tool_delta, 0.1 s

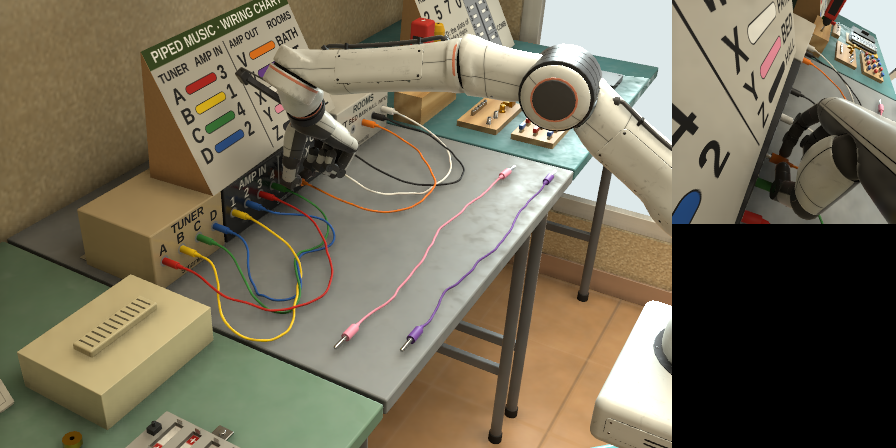R -65 755 1371, -25 97 -1, 58 16 80, 0, tips 25 54 155, 30 84 157, 9 64 89, -14 61 80, -31 59 73. Base. Camera 800, 0 52 85, 100 0 0

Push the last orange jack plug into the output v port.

R497500500500500500501t500498499i500502500m500499500r500500500l501500501 B500500500
